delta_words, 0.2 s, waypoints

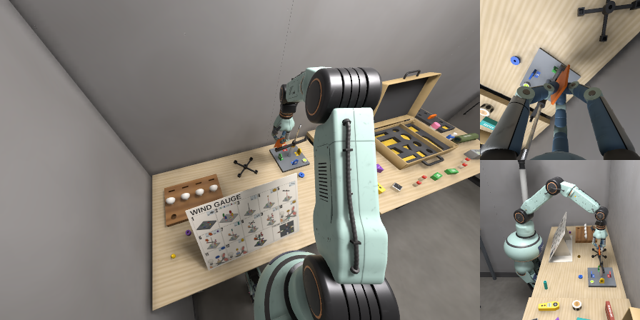R 210 583 598, 4 100 -2, -40 3 92, 1, tips 0 -10 146, 6 5 145, -6 5 146. Base. Camera 771, 0 78 62, 100 0 0

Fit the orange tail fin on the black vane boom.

R down 5 tipaway 0 close 1t500513493i487491491m514490490 B500500500
